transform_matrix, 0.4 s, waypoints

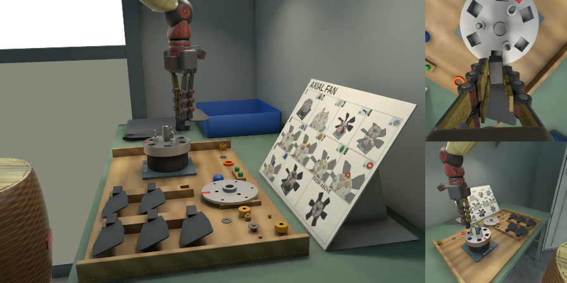R 583 147 174, -2 -1 -100, -56 83 0, 19. Base. Camera 416 -909 387, 23 93 -28, 97 -24 -3
matrix: -0.831 -0.555 -0.016 0.583 -0.555 0.832 -0.012 0.147 0.020 -0.001 -1.000 0.174; gripper: 0.019
base: 0.000 0.000 0.000

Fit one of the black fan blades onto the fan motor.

matrix: -0.903 -0.429 -0.014 0.583 -0.429 0.903 -0.003 0.147 0.014 0.003 -1.000 0.156; gripper: 0.012
